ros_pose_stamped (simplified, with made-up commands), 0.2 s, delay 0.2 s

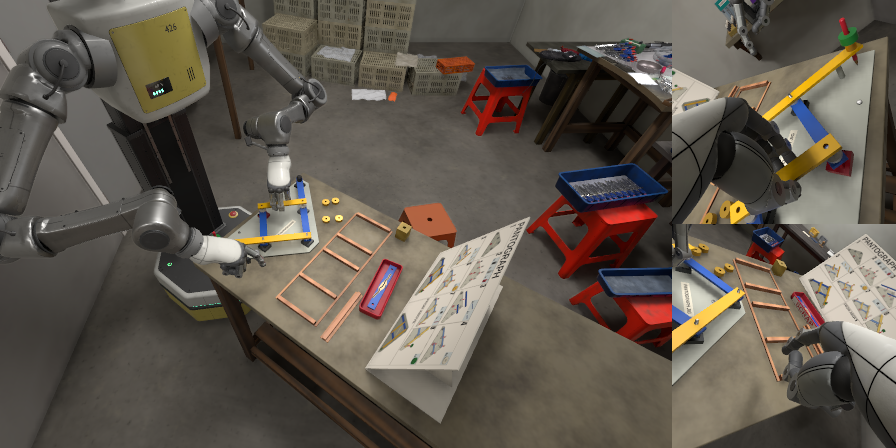R 572 -252 107, 0 0 -100, 71 70 0, 0, tips 27 86 101, 31 118 131, 6 44 70, -11 41 63. L 463 22 61, 2 1 -100, -67 74 -1, 17, tips 16 -33 134, 25 -67 135, 6 -66 136, -11 -46 60. Base. Camera 1032 -496 822, -37 55 -75, 81 58 3
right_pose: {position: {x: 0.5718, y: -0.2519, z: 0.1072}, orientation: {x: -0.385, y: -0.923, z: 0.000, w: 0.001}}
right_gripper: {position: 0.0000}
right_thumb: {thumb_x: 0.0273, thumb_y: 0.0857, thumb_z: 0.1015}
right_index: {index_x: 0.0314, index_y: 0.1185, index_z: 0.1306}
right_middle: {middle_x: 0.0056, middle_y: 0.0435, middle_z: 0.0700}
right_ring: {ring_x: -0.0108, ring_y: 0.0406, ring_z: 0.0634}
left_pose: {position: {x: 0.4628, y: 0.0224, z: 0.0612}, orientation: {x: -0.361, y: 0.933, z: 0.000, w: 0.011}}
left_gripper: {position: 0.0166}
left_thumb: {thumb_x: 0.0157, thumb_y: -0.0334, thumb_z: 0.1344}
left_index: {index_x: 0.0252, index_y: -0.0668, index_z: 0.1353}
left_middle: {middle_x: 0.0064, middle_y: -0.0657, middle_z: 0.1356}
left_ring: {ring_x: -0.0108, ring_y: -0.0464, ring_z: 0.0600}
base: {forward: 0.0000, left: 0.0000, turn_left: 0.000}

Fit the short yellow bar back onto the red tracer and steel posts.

right_pose: {position: {x: 0.5717, y: -0.2518, z: 0.1073}, orientation: {x: -0.385, y: -0.923, z: 0.000, w: 0.001}}
right_gripper: {position: 0.0004}
right_thumb: {thumb_x: 0.0275, thumb_y: 0.0854, thumb_z: 0.1018}
right_index: {index_x: 0.0314, index_y: 0.1183, index_z: 0.1306}
right_middle: {middle_x: 0.0063, middle_y: 0.0438, middle_z: 0.0688}
right_ring: {ring_x: -0.0107, ring_y: 0.0405, ring_z: 0.0642}
left_pose: {position: {x: 0.4629, y: 0.0223, z: 0.0487}, orientation: {x: -0.361, y: 0.933, z: 0.000, w: 0.011}}
left_gripper: {position: 0.0015}
left_thumb: {thumb_x: 0.0127, thumb_y: -0.0464, thumb_z: 0.1301}
left_index: {index_x: 0.0247, index_y: -0.0612, index_z: 0.1335}
left_middle: {middle_x: 0.0061, middle_y: -0.0590, middle_z: 0.1327}
left_ring: {ring_x: -0.0108, ring_y: -0.0459, ring_z: 0.0602}
base: {forward: 0.0000, left: 0.0002, turn_left: 0.000}
